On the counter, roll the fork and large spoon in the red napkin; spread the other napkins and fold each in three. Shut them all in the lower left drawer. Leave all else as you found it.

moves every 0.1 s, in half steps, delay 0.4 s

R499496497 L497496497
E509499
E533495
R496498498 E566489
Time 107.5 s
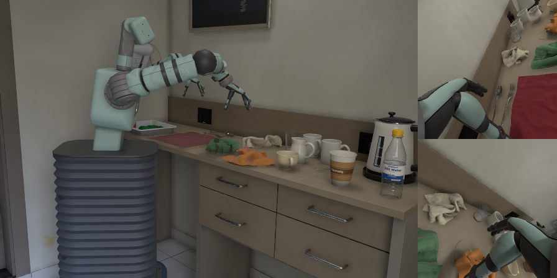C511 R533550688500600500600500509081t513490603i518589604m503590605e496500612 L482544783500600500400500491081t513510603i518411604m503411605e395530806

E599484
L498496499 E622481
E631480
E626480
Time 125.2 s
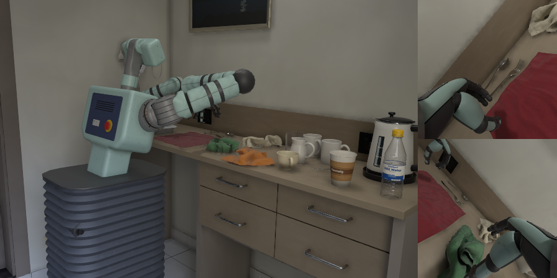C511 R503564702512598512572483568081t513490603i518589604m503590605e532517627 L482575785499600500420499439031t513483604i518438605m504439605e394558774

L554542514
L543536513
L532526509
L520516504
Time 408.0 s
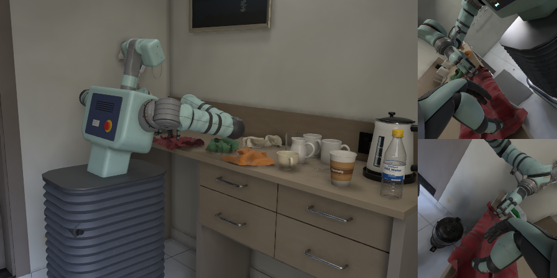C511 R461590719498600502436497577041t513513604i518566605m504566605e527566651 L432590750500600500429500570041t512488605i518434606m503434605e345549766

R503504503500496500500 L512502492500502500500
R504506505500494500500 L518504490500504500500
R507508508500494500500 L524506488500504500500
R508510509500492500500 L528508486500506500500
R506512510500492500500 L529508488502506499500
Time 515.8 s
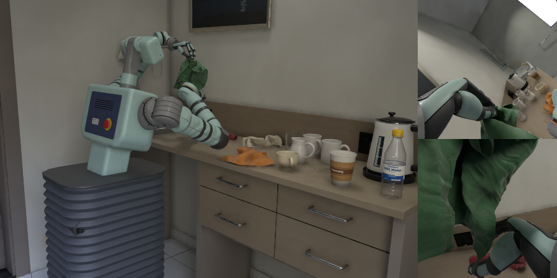C511 R483548754466544583588484544057t513505604i518574605m503574605e512579661 L480496740551582474427557537000t511466605i515456606m503457605e394528772

Re549432484
Re548426482
Re532440485
R502496496
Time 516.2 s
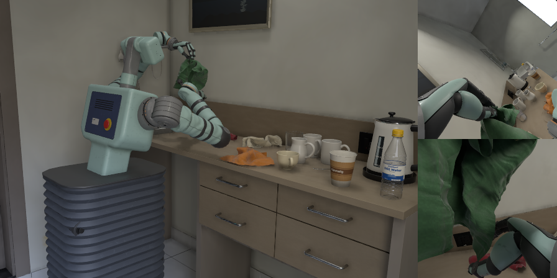C511 R483548754467544583588484544057t513505604i518574605m503574605e516574660 L480496740551582474427557537000t511466605i515456606m503457605e395528772

hold
hold
hold
hold
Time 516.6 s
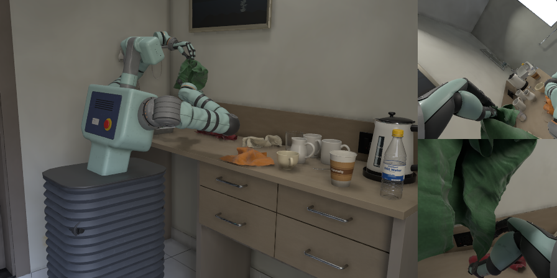C511 R483547754467544583588484544057t513505604i518574605m503574605e523563657 L480496740551582474427557537000t511466605i515456606m503457605e394528772

hold
R499494498t500502500i500498500m500499500
R499492498t500506500i500494500m500495500
R500492497
Rt500505500i500494500m500495500
R500494497t500505500i500495500m500495500
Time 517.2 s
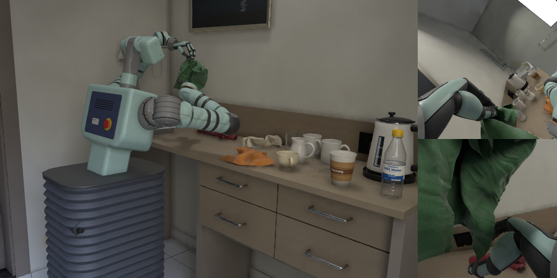C511 R483547754466544583588484544056t513505604i518574605m503574605e522562657 L480496740551582474427557537000t511466605i515456606m503457605e394528772

Ri500495500m500495500
Rt500504500i500495500m500495500
Rt500504500i500495500m500495500
Rt500504500i500496500m500495500
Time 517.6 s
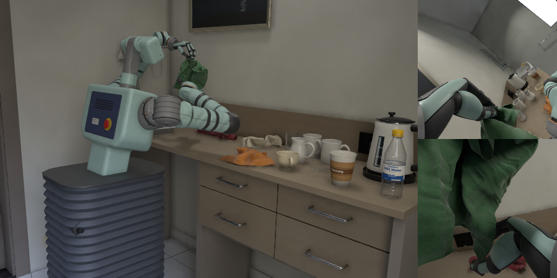C511 R484547754466544583588484544045t513510604i518568605m503569605e522562657 L480496740551582474427557537000t511466605i515456606m503457605e394528772

Rt500504500i500496500m500495500
Rt500504500i500496500m500495500
Rt500504500i500496500m500495500
Rt500504500i500496500m500495500
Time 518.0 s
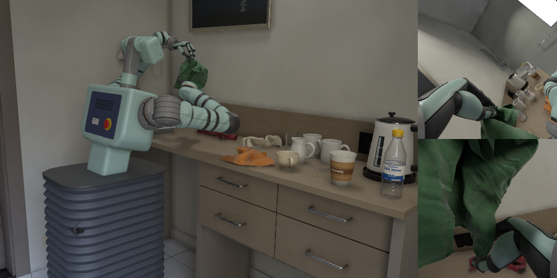C511 R484546754466544583588484544035t513515604i518562605m503563605e522562657 L480496740551582474427557537000t511466605i515456606m503457605e394528772

Rt500504500i500496500m500495500
Rt500504500i500496500m500495500
Rt499504500i500496500m500495500
Rt499504500i500496500m500495500
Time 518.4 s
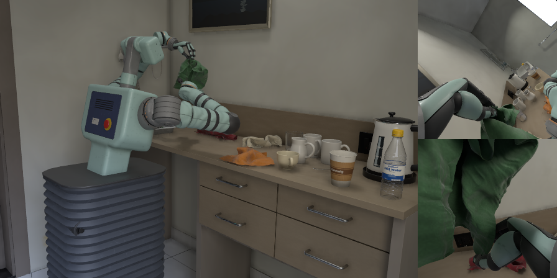C511 R484546754466544583588484544025t513519604i518557605m503557605e522562658 L480496740551582474427557537000t511466605i515456606m503457605e394528772

Rt500504500i500496500m500495500
Rt500505500i500496500m500495500
Rt500505500i500495500m500495500
Rt500505500i500495500m500495500
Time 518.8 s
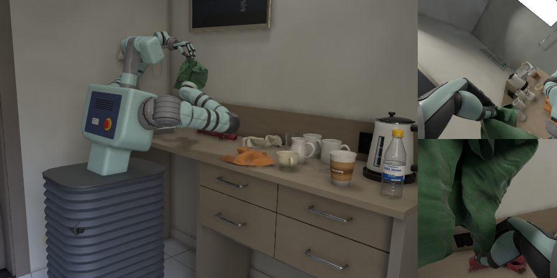C511 R484546754466544583588484544016t513524605i518553605m503551605e522562658 L480496740551582474427557537000t511466605i515456606m503457605e394528772

Rt500505500i500495500m500496500
Rt500505500i500495500
Rt500505500i500496500
Rt500505500i500494499m500495500
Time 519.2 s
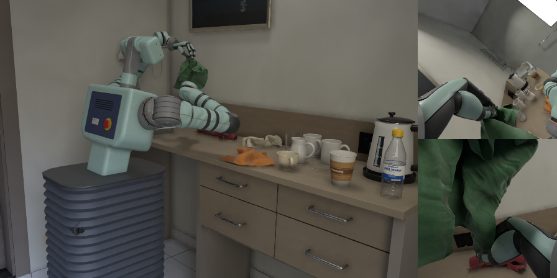C511 R484546754466544583588484544005t513529605i518548605m503545605e522562657 L480496740551582474427557537000t511466605i515456606m503457605e394528772

Rt500506500i500494498
Rt500508499
Rt501508497m501497498
Rt501516495i498490496m501494497
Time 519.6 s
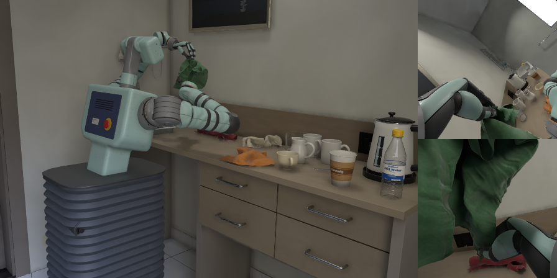C511 R484546754466544583588484544000t513533605i518544606m503542605e522562657 L480496740551582474427557537000t511466605i515456606m503457605e394528772

Rt502522492i498486494m501492495
Rt502523492i498486494
Rm502492496
hold
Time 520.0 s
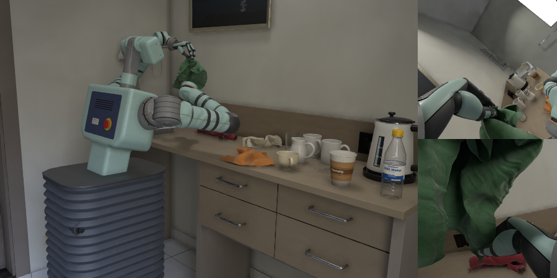C511 R484546754466544583588484544000t512533606i519542606m503541606e522562657 L480496740551582474427557537000t511466605i515456606m503457605e394528772

hold
hold
hold
hold
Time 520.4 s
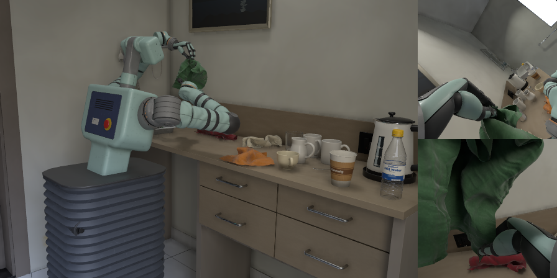C511 R484546754466544583588484544000t512534606i517542605m504540606e522562657 L480496740551582474427557537000t511466605i515456606m503457605e394528772

hold
hold
hold
hold
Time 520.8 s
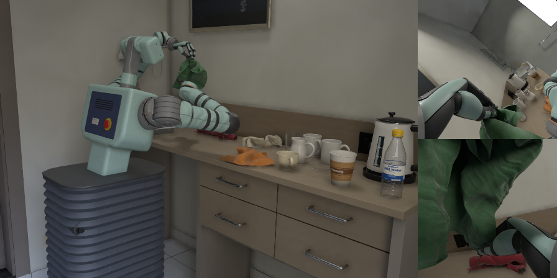C511 R484546754466544583588484544000t513534606i517542605m505540607e522562658 L480496740551582474427557537000t511466605i515456606m503457605e394528772

R502494493497500497500 L499496498
R507490486495498494500 L496496501
R513482478488496489500 L490498504
R519474473481496484500 L485498507
R524470469479498481500e522444483 L484498509
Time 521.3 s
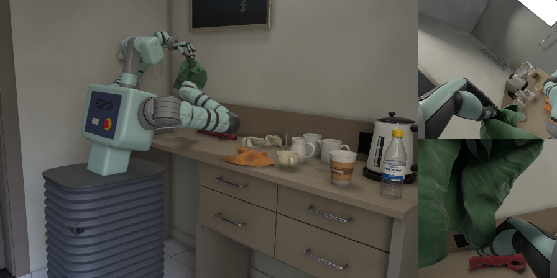C511 R484546754466544583588484544000t513534606i517542605m505540607e522562658 L480496740551582474427557537000t511466605i515456606m503457605e394528772

R524464466479498479500e520440483 L484502509500496500500
R523456462482498476500e516440481 L482504510500490500500
R521450460485500473500 L481504511500486500500
R520446459485502473500 L479506510500484500500
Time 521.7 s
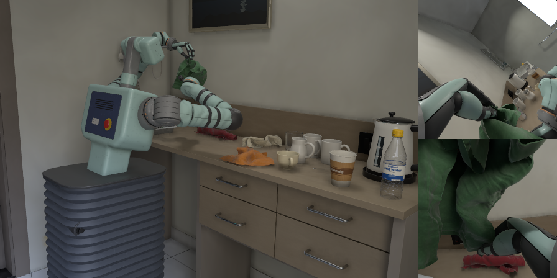C511 R487543750470556577585481548000t513534606i517542605m505540607e527553654 L477496742551582474427557537000t511466605i515456606m503457605e392529773

R521444460485502473500 L481508509500482500500
R521444460486500472500 L482510510501482502500
R521444460486500472500 L482508510501484502500
R520442462486502472500 L484510512500484500500
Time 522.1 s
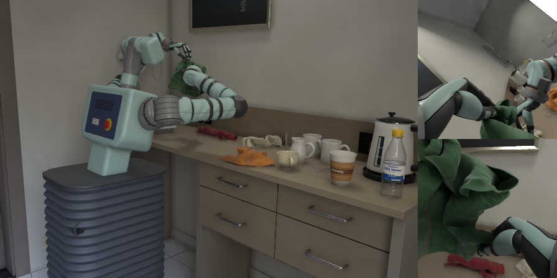C511 R493534742481571568581471552000t513534606i517541605m505540607e530539650 L474498745553582478424557531000t511466605i515456606m503457605e385529774

R517440464486504472500 L484510509500482500500
R512438468489504472500 L484512509500482500500
R508436469494504471500 L484514509502482499500
R509438471494504471500 L487514509501482502500
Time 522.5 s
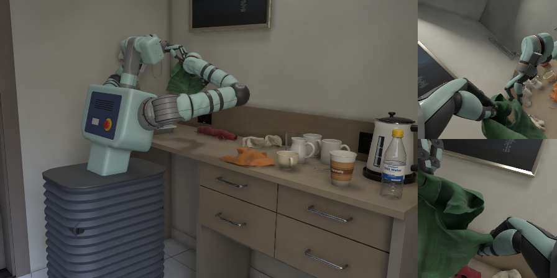C511 R498524734496579561575462554000t512534606i517541605m505540607e530530646 L470500748555582485421557522000t511466605i515456606m503457605e379529774

R507442475495504473500 L490512506501484502500
R504456480497504481500 L493508504500490500500
R504472486498502489500 L494504502500494500500
R502486493 L497500500500496500500
